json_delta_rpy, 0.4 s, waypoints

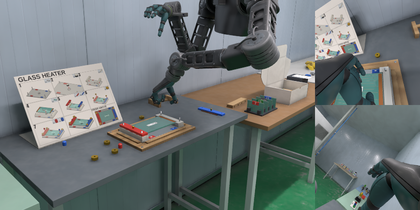R 419 41 449, 46 54 -70, 44 54 71, 96, tips 15 -12 123, 21 106 124, 4 106 125, -13 107 122. L 400 139 108, -16 1 -99, -83 54 14, 29, tips 16 -16 107, 16 -77 107, 6 -44 74, -10 -41 66. Base. Camera 746 1420 546, -22 -92 -31, -97 24 0

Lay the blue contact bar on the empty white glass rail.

{"right": {"position": {"x": 0.2, "y": -0.1, "z": 0.4}}, "left": {"position": {"x": -97.4, "y": -51.5, "z": -0.6}, "rotation": {"roll": -3.2, "pitch": -2.1, "yaw": -46.8}, "thumb": {"thumb_x": -0.2, "thumb_y": 0.5, "thumb_z": -0.1}, "index": {"index_x": 0.0, "index_y": -0.4, "index_z": 0.0}, "middle": {"middle_x": 0.0, "middle_y": -0.2, "middle_z": -0.2}, "ring": {"ring_x": 0.0, "ring_y": 0.0, "ring_z": 0.1}}, "base": {"forward": 0.1, "left": 0.0, "turn_left": 0.0}}
